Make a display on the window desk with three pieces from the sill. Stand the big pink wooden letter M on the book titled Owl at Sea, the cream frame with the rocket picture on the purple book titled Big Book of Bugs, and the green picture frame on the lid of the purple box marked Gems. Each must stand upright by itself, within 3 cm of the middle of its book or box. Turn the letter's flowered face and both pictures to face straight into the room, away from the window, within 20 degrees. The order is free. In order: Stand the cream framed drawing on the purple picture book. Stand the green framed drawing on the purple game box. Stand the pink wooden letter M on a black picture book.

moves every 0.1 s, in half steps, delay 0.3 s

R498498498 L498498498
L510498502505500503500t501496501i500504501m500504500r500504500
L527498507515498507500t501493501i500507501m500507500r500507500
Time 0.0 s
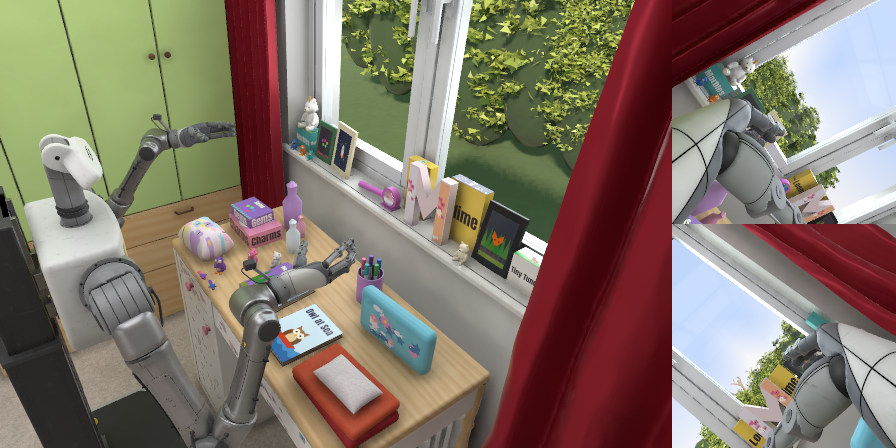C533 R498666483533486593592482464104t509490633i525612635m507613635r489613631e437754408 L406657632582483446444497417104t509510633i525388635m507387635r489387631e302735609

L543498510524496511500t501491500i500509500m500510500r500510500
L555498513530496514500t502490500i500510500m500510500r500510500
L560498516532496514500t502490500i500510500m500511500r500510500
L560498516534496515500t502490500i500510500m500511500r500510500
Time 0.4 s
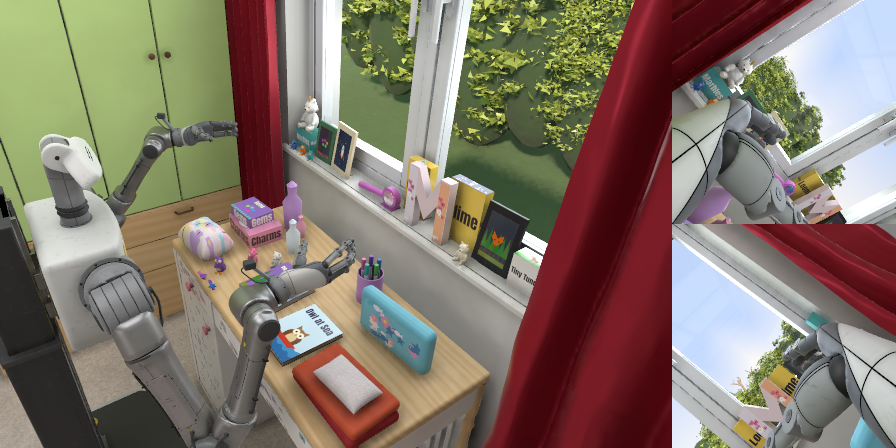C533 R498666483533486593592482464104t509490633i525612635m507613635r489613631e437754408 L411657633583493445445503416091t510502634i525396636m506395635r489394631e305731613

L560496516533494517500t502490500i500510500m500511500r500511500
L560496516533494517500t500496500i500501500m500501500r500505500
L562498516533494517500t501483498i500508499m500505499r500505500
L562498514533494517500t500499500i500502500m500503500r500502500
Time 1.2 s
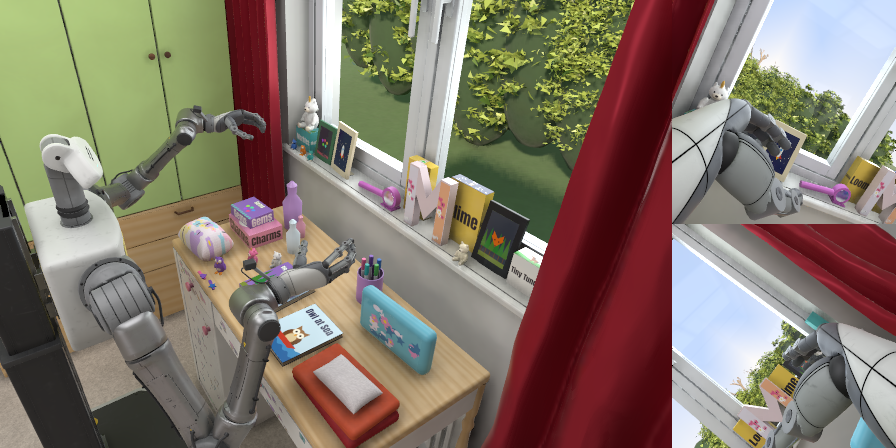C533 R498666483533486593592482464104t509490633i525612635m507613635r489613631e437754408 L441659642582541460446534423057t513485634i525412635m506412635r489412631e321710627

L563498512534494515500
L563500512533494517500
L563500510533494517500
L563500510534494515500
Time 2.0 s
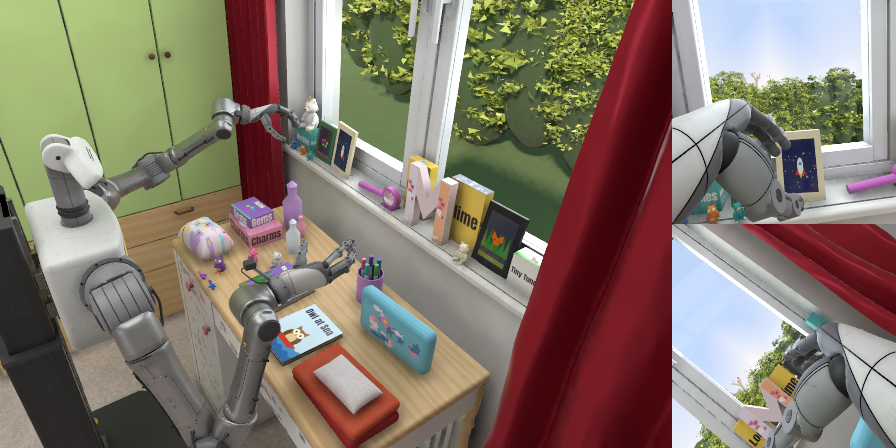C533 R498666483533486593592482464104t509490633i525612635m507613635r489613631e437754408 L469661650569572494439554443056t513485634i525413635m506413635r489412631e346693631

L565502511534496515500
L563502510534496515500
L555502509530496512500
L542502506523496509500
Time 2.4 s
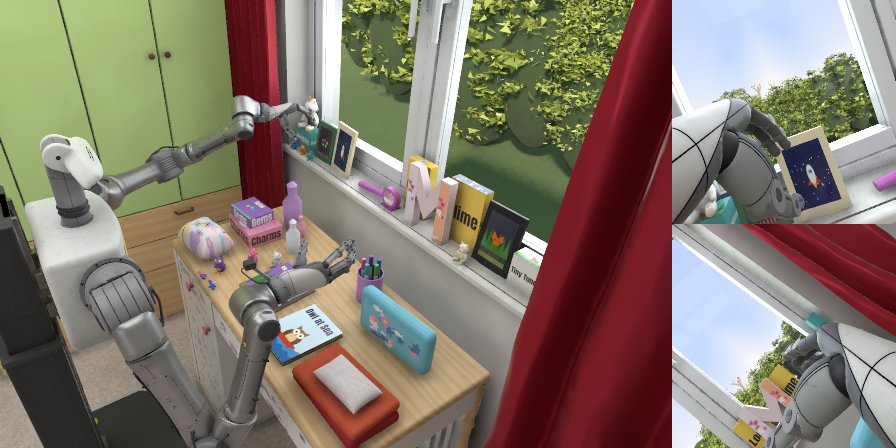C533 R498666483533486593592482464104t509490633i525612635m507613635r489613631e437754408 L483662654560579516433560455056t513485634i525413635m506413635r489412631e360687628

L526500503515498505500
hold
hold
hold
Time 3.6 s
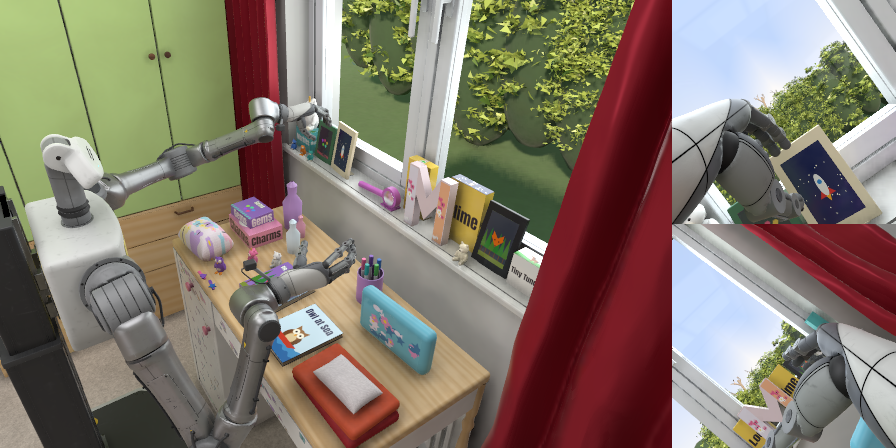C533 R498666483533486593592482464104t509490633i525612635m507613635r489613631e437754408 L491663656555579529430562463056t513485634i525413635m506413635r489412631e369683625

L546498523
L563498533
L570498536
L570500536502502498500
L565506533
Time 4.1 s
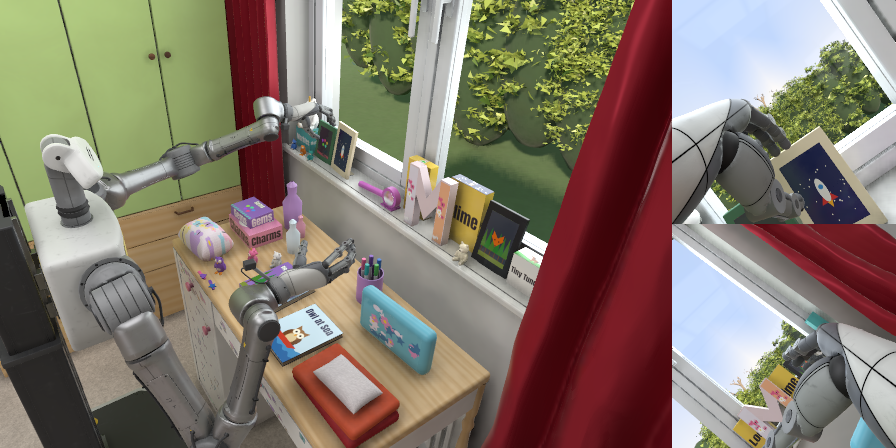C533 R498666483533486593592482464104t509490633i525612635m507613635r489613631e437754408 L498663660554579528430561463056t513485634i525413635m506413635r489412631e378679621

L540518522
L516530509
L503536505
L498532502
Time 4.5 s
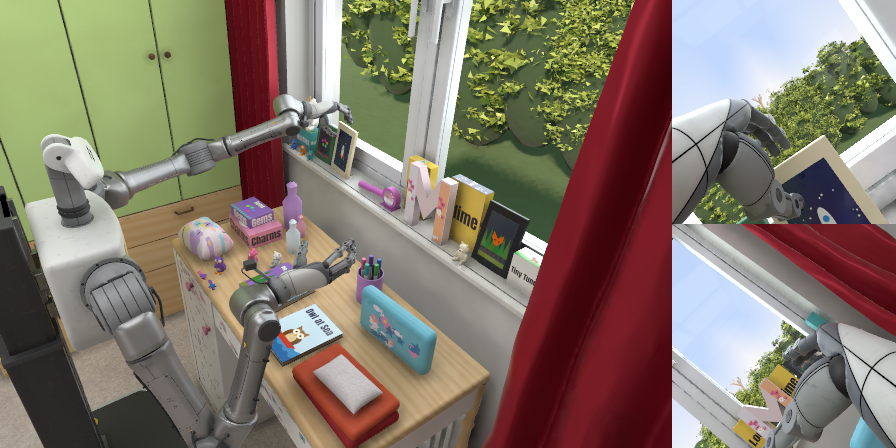C533 R498666483533486593592482464104t509490633i525612635m507613635r489613631e437754408 L513665667555579527429561464056t513485634i525413635m506413635r489412631e393671610

L496520499
hold
hold
L496498497
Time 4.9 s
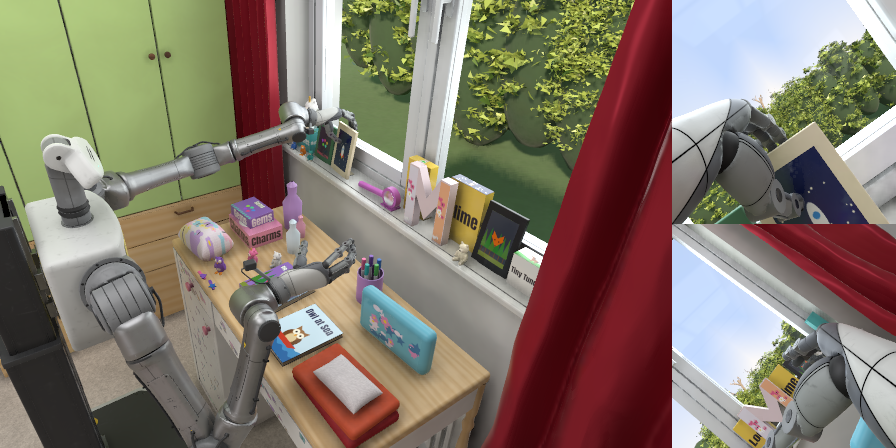C533 R498666483533486593592482464104t509490633i525612635m507613635r489613631e437754408 L515672668555579528430562464056t513485634i525413635m506413635r489412631e393675610

L496498497500500502500t500498500i500502500m500502500r500502500
L494496499497500505500t501495500i500505500m500505500r500505500
L491494496494500511500t501492500i500508500m500508500r500508500
L489492494493500515500t502490500i500510500m500510500r500510500
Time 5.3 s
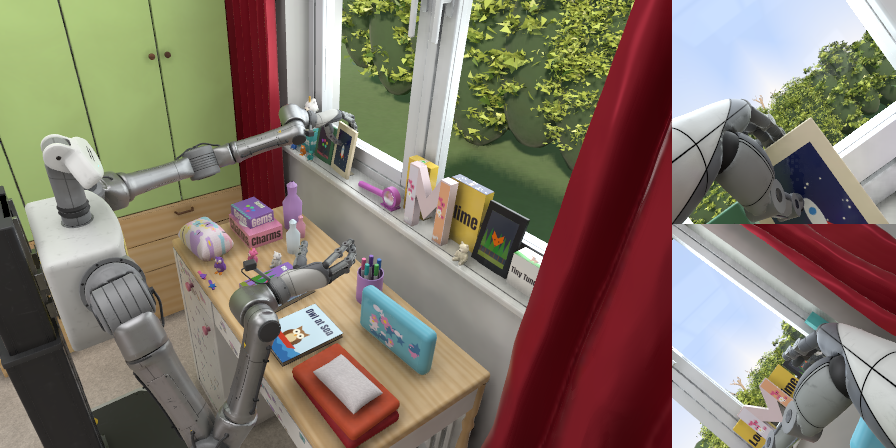C533 R498666483533486593592482464104t509490633i525612635m507613635r489613631e437754408 L515672668554579528429561464054t513484634i525414635m506415635r489413631e393675610

L489492494493500515500t502490500i500511500m500510500r500511500
L484494491494500511500t502491500i500511500m500510500r500511500
L474496487494500509500t501493500i500505500m500505500r500505500
L470496488494500509500t500498500i500504500m500504500r500504500e482496517
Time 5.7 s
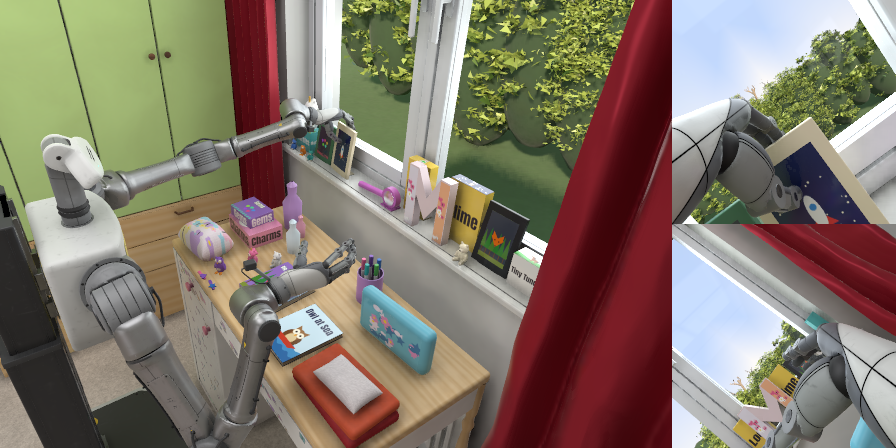C533 R498666483533486593592482464104t509490633i525612635m507613635r489613631e437754408 L513672667546586524424551461030t515472634i525427636m506427635r489426631e395669608

Re501500504 L472496488494500509500t500498500e485490513
L472496486496500509500t500494498i499506498m500503499
L474498489496500509500t500501500i500501500m500501500
L474494487494500509500t500499500i500501500
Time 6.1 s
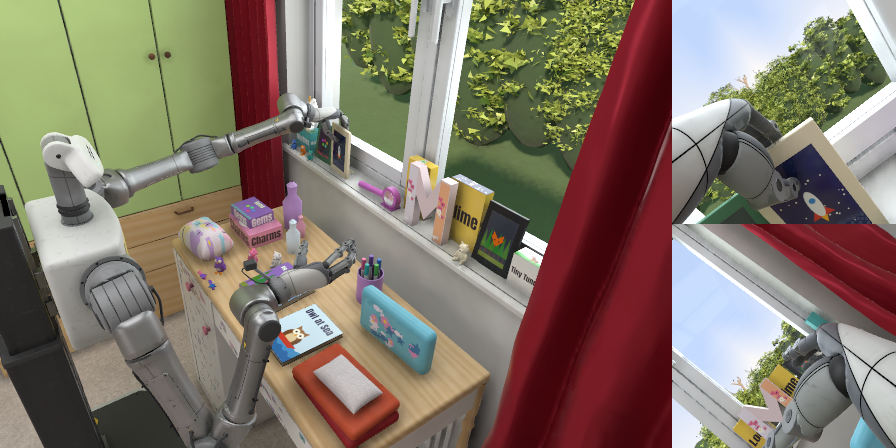C533 R498666483533486593592482464104t509490633i525612635m507613635r489613631e436753408 L508671665541589521421546459020t515468634i525432636m506432635r489431631e391668612

L474496489494500509500t500491498i500505499m500503499
L483496493t502480494i499510496m500506498
L493498496t500502501i500497500m500499500
Lt499507502i500495501m500497501
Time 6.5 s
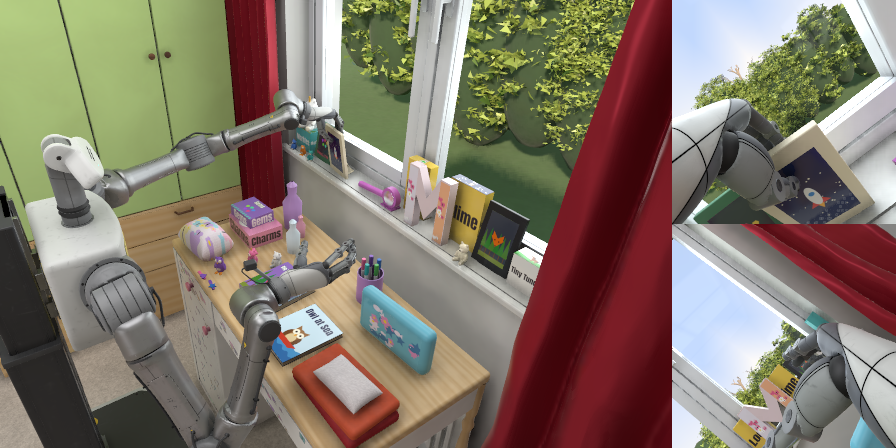C533 R498666483533486593592482464104t509490633i525612635m507613635r489613631e437754408 L503671662535592518418539458014t516464633i525436635m506434635r489432631e387668615

Lt499508502i500495501m500497501
Lt499504501i500498501
Lt500500501
Lt500499500i500501500
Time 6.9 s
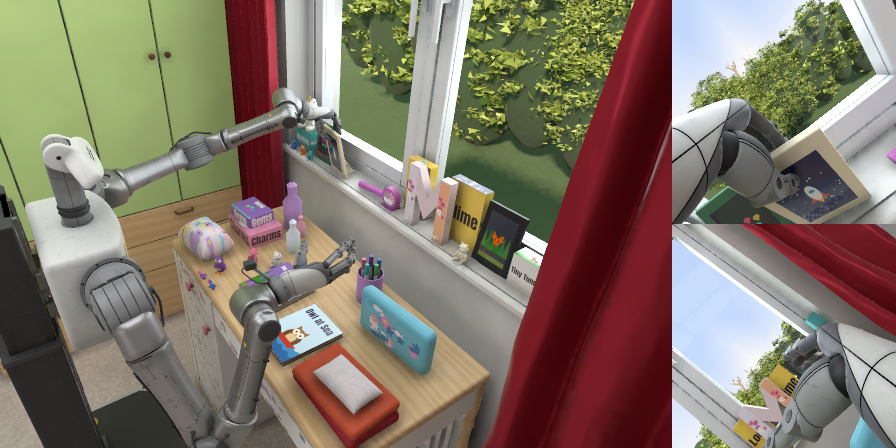C533 R498666483533486593592482464104t509490633i525612635m507613635r489613631e437754408 L502671662534592517418538458019t516467634i525432635m506433635r489432631e387668615

Lt501495500i500503500m500504500r500504500
Lt501492499i500506500m500505500r500505500
Lm500505500r500505500
Lt501497500i500506500m500505500r500505500
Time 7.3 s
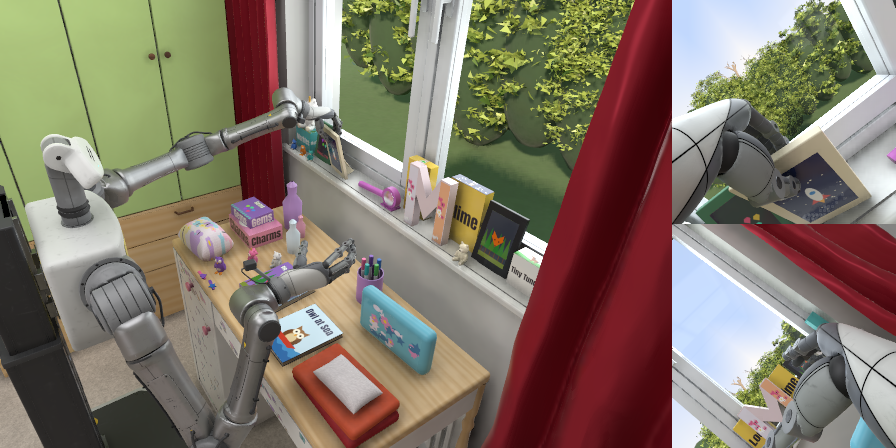C533 R498666483533486593592482464104t509490633i525612635m507613635r489613631e437754408 L502671662534592517418538458016t516465635i525433636m506434635r489434631e387668615

Lt500499500i500502500m500501500r500501500
Lt502484495i499509497m500503498r500503499
Lt504468486i498515493m500507496r500504498
Lt505459478i497521489m499511494r500506498
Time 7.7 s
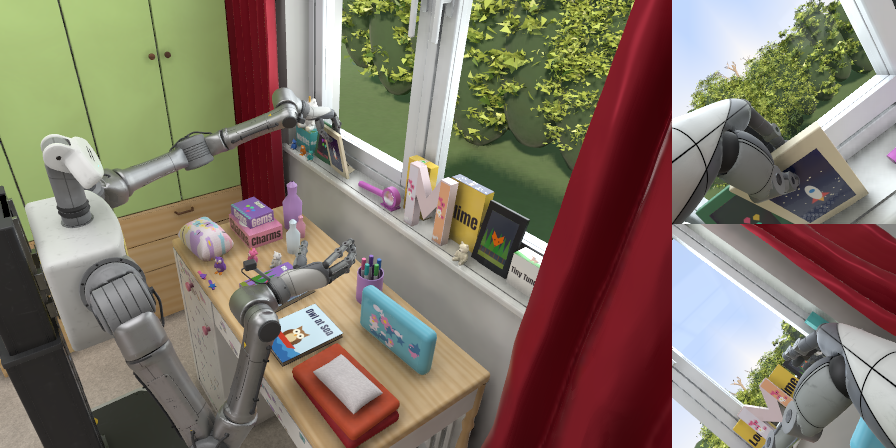C533 R498666483533486593592482464104t509490633i525612635m507613635r489613631e437754408 L502671662534592517418538458010t516464635i525438636m506438636r489438632e387668615

Lt505461480
L496496497500500500500t505461480i493522490m499512495r500507497
Lt506460479i489518492m500511495r500509496
Lt506460479i492520491r500507497
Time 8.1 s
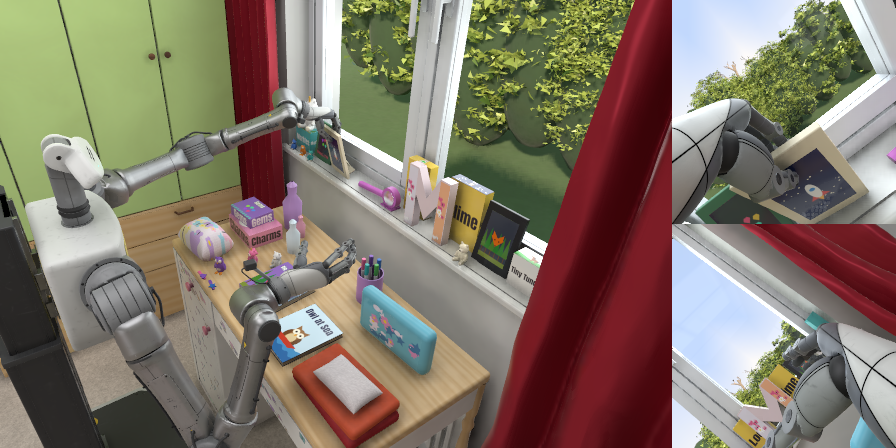C533 R498666483533486593592482464104t509490633i525612635m507613635r489613631e437754408 L502671662534593517418538458006t516462634i532442634m506438635r489437632e387668615

Lt505462480i499525489r500503499
Lt505463480i501526488r500501500
Lt505462480i498525488r500503499
L496496499t505462480i497523489r500506498
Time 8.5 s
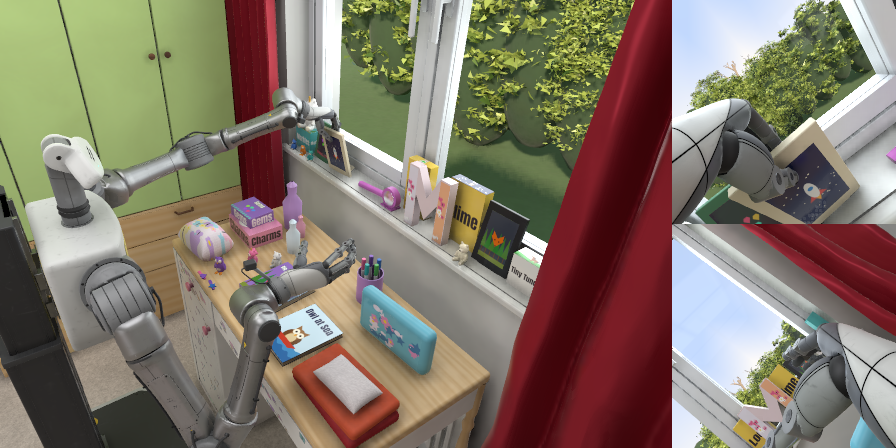C533 R498666483533486593592482464104t509490633i525612635m507613635r489613631e437754408 L502671662534593517418538458006t517460634i523437636m506439635r489440631e387668615

Lt505462480i498524489r500505498
Lt504462480
Lt504462480
Lt504462480i494522489
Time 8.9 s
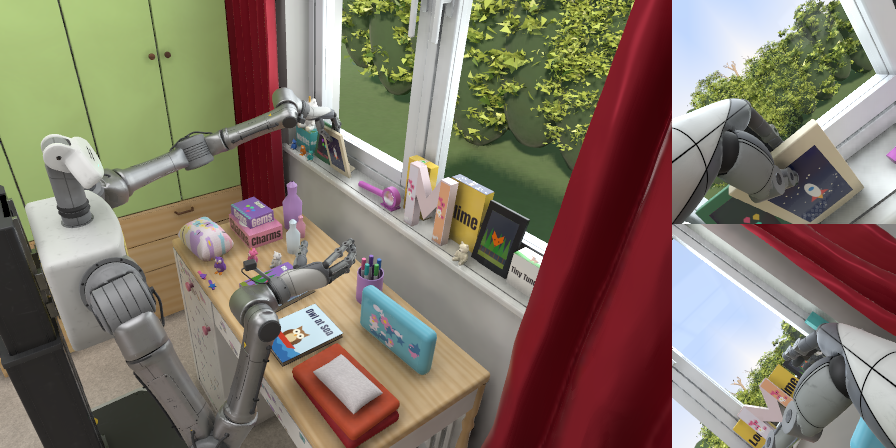C533 R498666483533486593592482464104t509490633i525612635m507613635r489613631e437754408 L502671662534593517418538458006t517460634i524438636m506439635r489440631e387668615

L496492499t505461480r500507497
L491468496t505462480i495523489
L484444489t504462480i501525489r500503499
L476428469500500498500t504462480
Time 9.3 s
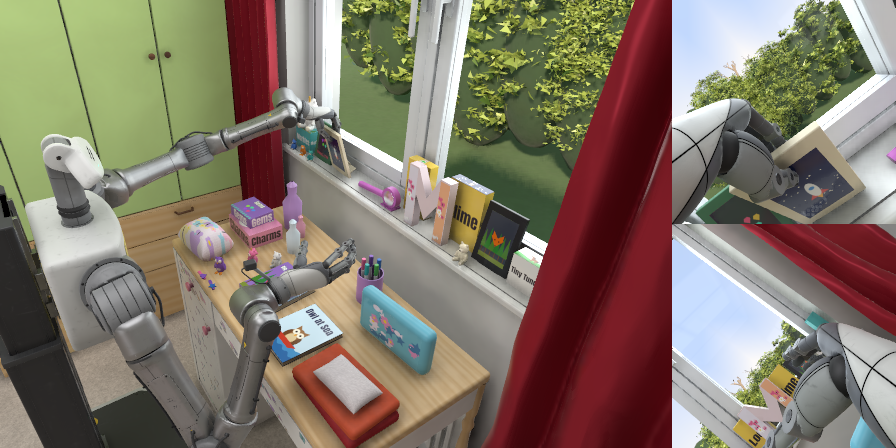C533 R498666483533486593592482464104t509490633i525612635m507613635r489613631e437754408 L502670662534593517418538458006t517460634i520437635m506439635r488441630e387668615

L467430449503500496500t504462480i498524489
L464454424503500495500t504462480
L465482409504500493500t504462480
L466498402504500493500t504462480i501525488
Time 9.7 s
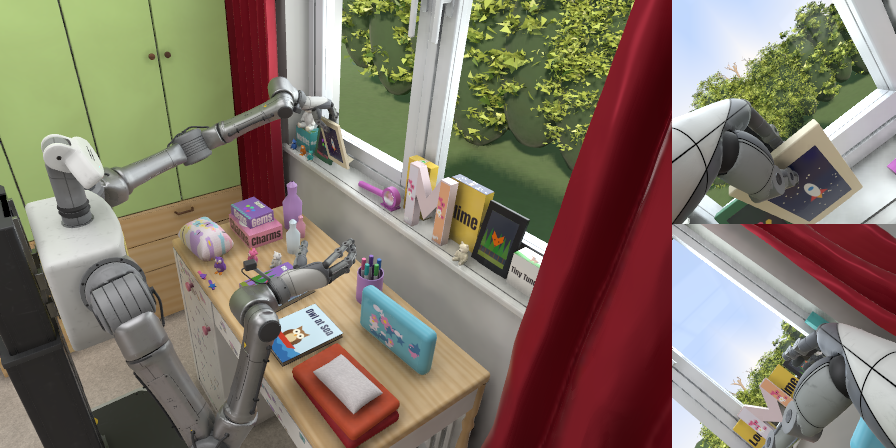C533 R498666483533486593592482464104t509490633i525612635m507613635r489613631e437754408 L498657656535592518418540458006t517460634i521438636m506439635r488440631e384664617

L467500400504500493500t503462480i501525488e477530514
L465500399504500493500t503462480e482524511
L465502397501500494500t503462480e491520504
L465504397t503462480i498524489
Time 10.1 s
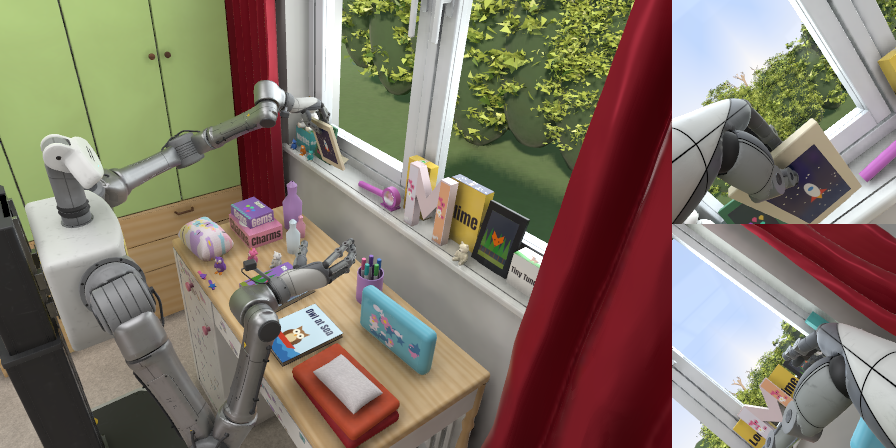C533 R498666483533486593592482465104t509490633i525612635m507613635r489613631e437754408 L491655635541589522421546459006t517460634i522438636m506439635r488440631e376671622

L467504400t503462480
L469506398497498504500t503462480i497523489r501505498
L469508398497498505500t503462480i495522490
L469510400494498509500t503462481
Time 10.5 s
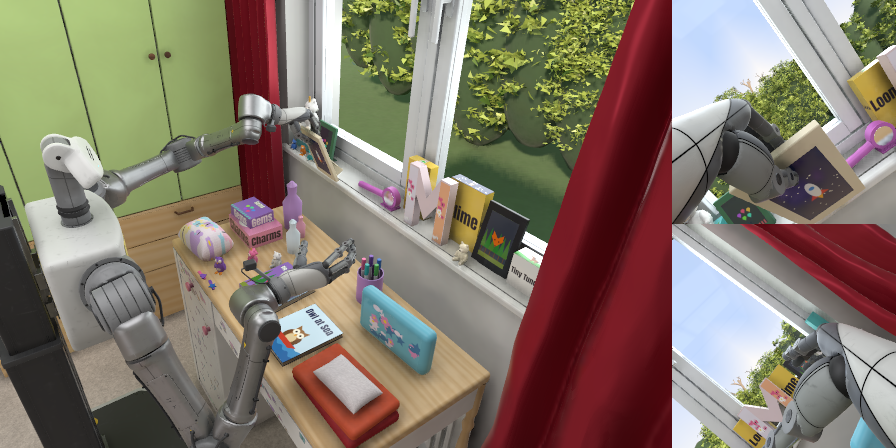C533 R498666483533486593592482464104t509490633i525612635m507613635r489613631e437754408 L483656610543587523423549459006t517460634i527439636m507438635r488438632e375675623

L469512400493498513500t503463481i499524489
L469514400491496516500t502463480i504526487r500502500e545484470
L471514400488496518500t502463480i501526487e540464473
L471516400488496522500t502462481i497523490r499506498e531438476
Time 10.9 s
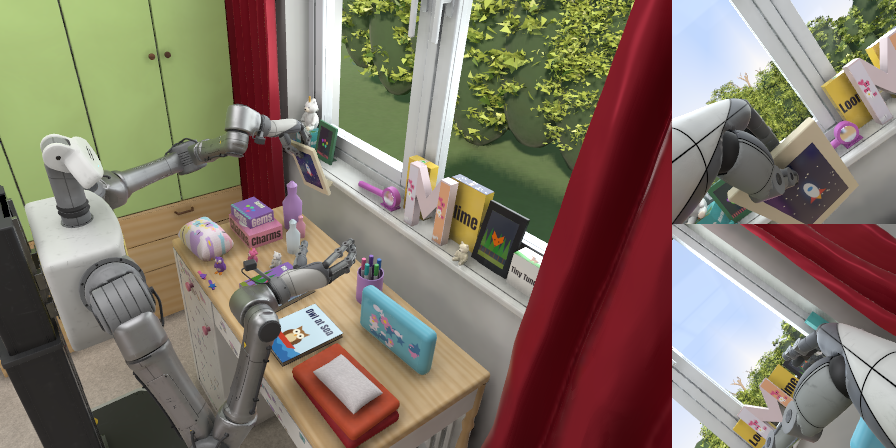C533 R498666483533486593592482464104t509490633i525612635m507613635r489613631e437754408 L477659591539590521422544456006t517460634i520437636m506439635r489441630e382675618

L470518404487496526500t502462481i497522490e523418478
L470518404485496526500t502462481i498523489r500506497e519414475
L472520407485496526500t502462481e518416471
L472524407484496527500t502461480i491518492e517414465
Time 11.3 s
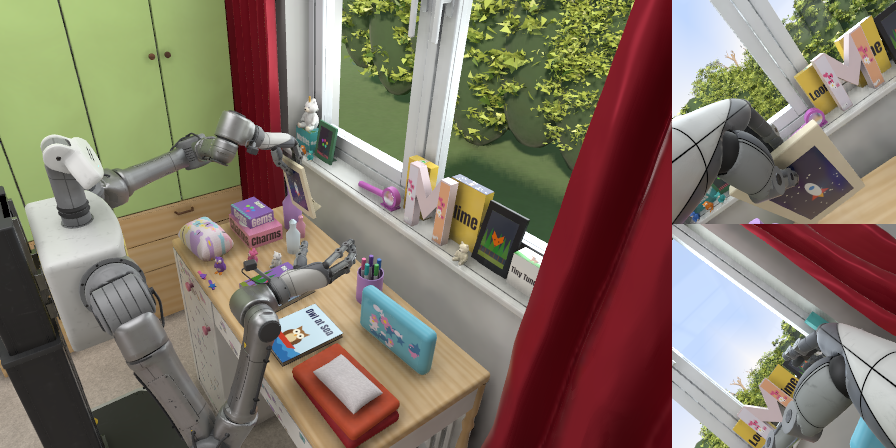C533 R498666483533486593592482464104t509490633i525612635m507613635r489613631e437754408 L470664567521597513417525450006t517461634i529439636m507439635r488439632e389662613

R498498502 L473530411484496527500t502461480e513418464
L475546420485498524500t502461480i494520491e509430465
L479562433486498518500t502462480i497524488r500504498e506446471
L485578460491498513500t502462480i496523489e507482485
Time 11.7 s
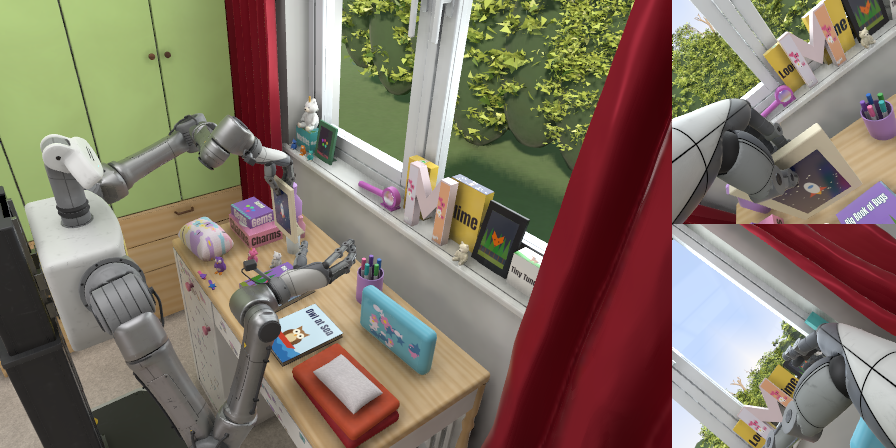C533 R498666483533486593592482464104t509490633i525612635m507613635r489613631e437754408 L463671546502600503416503445006t517460634i524437636m506439635r489441631e393644606

L491588484t502462480e510522500
L495578495t502462481i500524489r500503499e513542505
L496556499498500500500t502462481i501525488e509538508
L498528500498500500500t502462481e505522503
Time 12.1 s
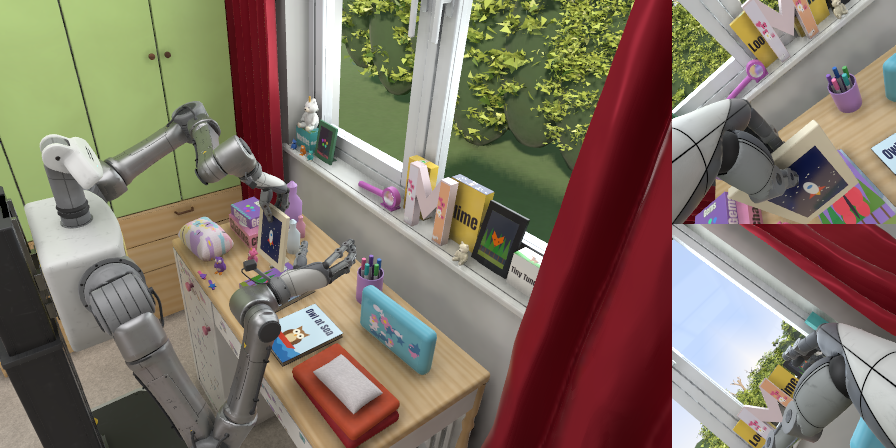C533 R498666483533486593592482464104t509490633i525612635m507613635r489613631e437754408 L460687539494600498417494444006t517460634i520438635m506439635r489441630e395639602

L498508500t501462481i499524489e502510502
Lt501462480i497522489r500505498e500502500
Lt501462480i497522490
L498498502t501462480
